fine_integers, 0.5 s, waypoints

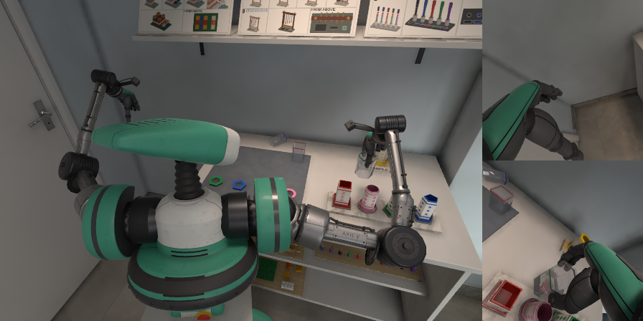R 381 -575 206, 0 -1 -100, 94 -33 1, 48, tips 15 14 124, 24 77 125, 7 77 125, -10 43 56, -22 42 51. L 669 327 287, 0 0 -100, -100 0 0, 96, tips 15 12 123, 21 -106 124, 4 -106 125, -13 -107 122, -28 -104 102. Base. Camera -386 -146 784, 81 2 -59, -1 -100 -5
38084,-57484,20594,25545,18168,12,4755,1542,1427,12437,2359,7683,12501,666,7681,12486,-1036,4330,5555,-2184,4177,5055,66900,32749,28701,22176,-22221,-18,9600,1513,1202,12308,2106,-10569,12422,401,-10624,12529,-1250,-10687,12156,-2811,-10442,10219,0,0,0

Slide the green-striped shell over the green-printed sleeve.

29974,-68191,19365,25597,18183,9,3260,1637,3697,12039,2250,6526,12318,631,6527,12200,-1060,4363,5534,-2141,4173,5052,66911,32769,28645,22177,-22222,-27,9600,1513,1202,12308,2106,-10569,12422,400,-10624,12529,-1250,-10687,12156,-2811,-10442,10219,-8,-4,5
